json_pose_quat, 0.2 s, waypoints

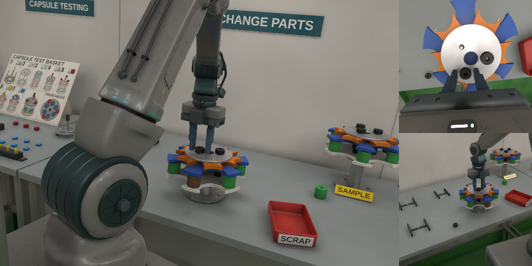R 531 105 154, 0 1 -100, 9 -100 -1, 36. Base. Camera -242 -330 476, 83 47 -30, 52 -85 8
{"arm": {"position": [0.531, 0.105, 0.154], "rotation": [0.003, -0.999, -0.046, 0.000], "gripper": 0.036}, "base": [0.000, 0.000, 0.000]}

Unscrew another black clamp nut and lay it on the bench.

{"arm": {"position": [0.531, 0.105, 0.152], "rotation": [0.003, -0.976, 0.219, 0.000]}}
